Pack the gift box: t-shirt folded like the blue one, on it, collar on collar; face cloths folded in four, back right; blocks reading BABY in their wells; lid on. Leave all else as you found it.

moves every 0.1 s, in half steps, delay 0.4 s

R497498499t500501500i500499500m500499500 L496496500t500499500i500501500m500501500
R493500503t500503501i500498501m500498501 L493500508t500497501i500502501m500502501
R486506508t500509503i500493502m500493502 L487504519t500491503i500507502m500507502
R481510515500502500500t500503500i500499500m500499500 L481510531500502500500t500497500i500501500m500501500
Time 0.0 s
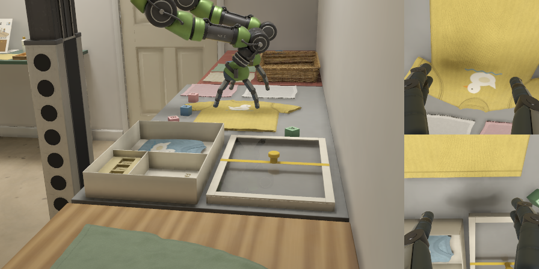C519 R526612657500600500599500488126t500425646i512574647m488574647e463528641 L545613725500600500401500512126t500575645i512426647m488426647e483522732

R478512519t500508503i500493502m500493502 L475512538t500491503i500507502m500507502
R476514520t500499498i500500499m500500499 L474512540t500501498i500501499m500501499
R476514520500502500500t500500498i500498499m500498499 L475512542t500499498i500502499m500502499
R476514520 L477512541500502500500i500501498m500501498
R478514519500502500500t500502499i500497499m500497499 L477514541t500497499i500502499m500502499
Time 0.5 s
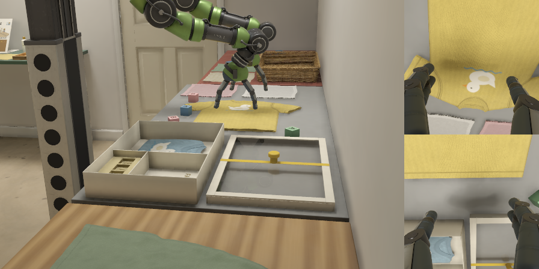C519 R525613658500600500599500488121t500431647i512569648m488569648e462529642 L544613727500600500401500512121t500569647i512430648m488430648e481523733

R476514520t500504499i500497499m500497499 L477514541t500496500i500504500m500504500
R476514520500502500500t500505500i500496500m500496500 L476514539500502500500t500495500i500505500m500505500
R477514522t500505500i500496500m500496500 L476514539t500495500i500505500m500505500
R479514521502502499500t500505500i500496500m500496500 L477512541502502499500t500495500i500504500m500504500
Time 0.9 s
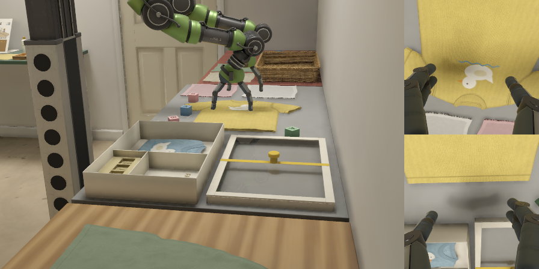C519 R522615661500600500599500487118t500432646i512567647m488567647e459531643 L540616733500600500401500513117t500567646i512433647m488433647e477528736

R478514519t500505500i500496500m500496500 L477512541502502499500t500495500i500504500m500504500
R476514520500502500500t500505500i500496500m500496500 L476514539t500495500i500505500m500505500
R476514520500502500500t500505500i500496500m500496500 L477512541500502500500t500495500
R476514520t500505500i500495500m500495500 L476514539500502500500t500495500i500505500m500505500
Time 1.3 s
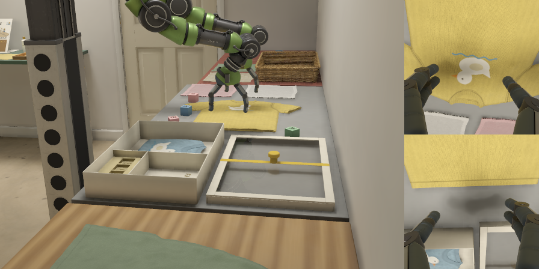C519 R519618665500600500599500486108t500437645i512563647m488563647e457532644 L537618740500600500401500514106t500562646i512439647m488439647e474530739

R478514519500502500500t500505500i500496500m500496500 L476514539t500495500i500505500m500505500
R478514519t500505500i500495500m500495500 L477514541500502500500t500495500i500505500m500505500
R476514520500502500500t500505500i500495500m500495500 L476514539t500495500i500505500m500505500
R476516520t500505500i500495500m500495500 L476514539502502499500t500496500i500505500m500505500
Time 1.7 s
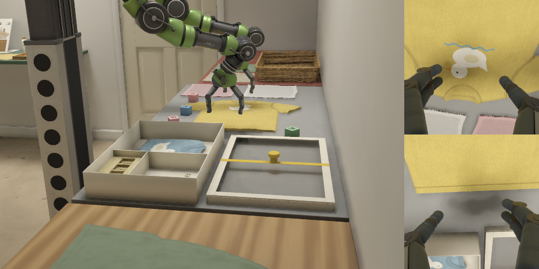C519 R516620668500600500599500485097t500443645i512558647m488558647e455534645 L534621746500600500401500515095t500556646i512444647m488444647e471533742

R476514520502504499500t500505500i500495500m500495500 L476512539t500495500i500505500m500505500
R478514519t500505500i500495500m500495500 L477512541502504499500t500496500i500505500m500505500
R478514519t500505500i500495500m500495500 L477512541t500495500i500505500m500505500
R478514519500502500500t500505500i500495500m500495500 L476514539t500496500i500505500m500505500
